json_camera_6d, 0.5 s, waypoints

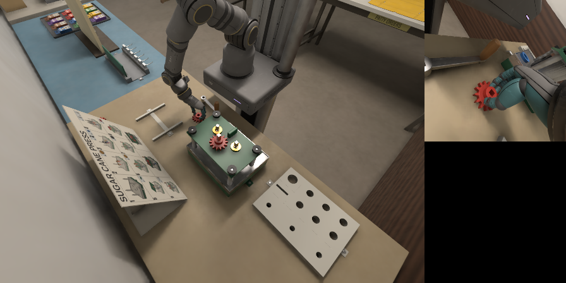R -64 -124 915, 1 55 83, 86 42 -29, 21, tips 12 20 104, 18 55 106, 3 54 105. Base. Camera 718, -1 -55 -83
{"arm": {"position": [-0.064, -0.124, 0.915], "rotation": [0.513, -0.719, 0.469, 0.858, 0.425, -0.288], "gripper": 0.021, "thumb": [0.012, 0.020, 0.104], "index": [0.018, 0.055, 0.106], "middle": [0.003, 0.054, 0.105]}, "base": [0.000, 0.000, 0.000]}

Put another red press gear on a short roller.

{"arm": {"position": [-0.064, -0.142, 0.887], "rotation": [0.513, -0.719, 0.469, 0.858, 0.425, -0.288], "gripper": 0.006, "thumb": [0.014, 0.035, 0.100], "index": [0.017, 0.044, 0.103], "middle": [0.003, 0.051, 0.104]}, "base": [0.000, 0.000, 0.000]}
